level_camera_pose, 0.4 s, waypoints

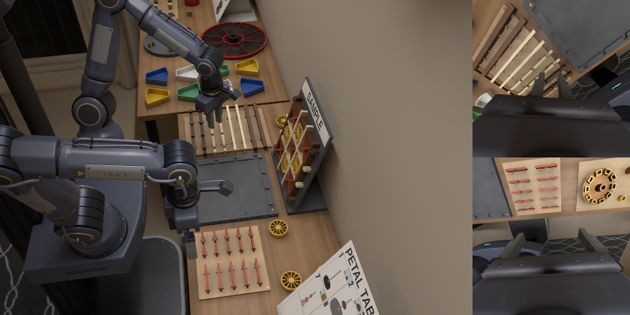R -128 834 585, 0 100 0, 13 0 -99, 110. L -97 941 1079, 0 100 0, -64 0 -76, 26. Base. Camera 1073, -2 72 70, 100 3 0
R468709396500600500513500401110 L476735520500600500436500424026 B500500500

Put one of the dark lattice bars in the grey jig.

L463747532500600500409500458026
